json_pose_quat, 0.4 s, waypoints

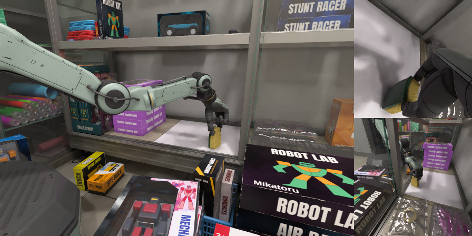R 875 120 297, 6 -13 -99, 91 42 0, 24, tips 20 26 148, 21 85 149, 8 52 88, -14 49 78. Camera 368 -598 613, 38 88 -29, 92 -40 0
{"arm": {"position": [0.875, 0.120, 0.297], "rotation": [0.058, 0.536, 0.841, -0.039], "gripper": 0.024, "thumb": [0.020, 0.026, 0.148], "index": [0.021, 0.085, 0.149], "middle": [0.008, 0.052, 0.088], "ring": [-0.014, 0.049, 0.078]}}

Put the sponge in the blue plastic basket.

{"arm": {"position": [0.862, 0.108, 0.324], "rotation": [0.063, 0.563, 0.824, -0.022], "gripper": 0.000, "thumb": [0.021, 0.054, 0.142], "index": [0.023, 0.060, 0.144], "middle": [0.008, 0.051, 0.081], "ring": [-0.014, 0.049, 0.073]}}
